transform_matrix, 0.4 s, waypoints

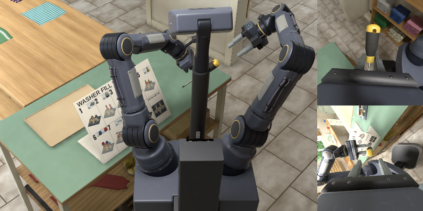R 393 -180 411, 0 72 -69, -1 -69 -72, 52. L 394 -48 293, -1 -67 -74, -100 1 1, 26. Base. Camera -979 102 1383, 73 2 -68, 1 -100 -2
right matrix: 1.000 -0.008 -0.004 0.393 -0.003 -0.690 0.724 -0.180 -0.008 -0.723 -0.690 0.411; gripper: 0.052
left matrix: -0.003 -1.000 -0.010 0.394 -0.743 0.009 -0.670 -0.048 0.670 0.005 -0.742 0.293; gripper: 0.026
base: 0.000 0.000 0.000

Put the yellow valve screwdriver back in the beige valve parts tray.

right matrix: 1.000 -0.007 -0.004 0.392 -0.002 -0.691 0.723 -0.180 -0.008 -0.723 -0.691 0.411
left matrix: -0.004 -1.000 -0.009 0.394 -0.742 0.009 -0.670 -0.047 0.671 0.004 -0.742 0.294; gripper: 0.000
base: -0.003 0.016 -0.158
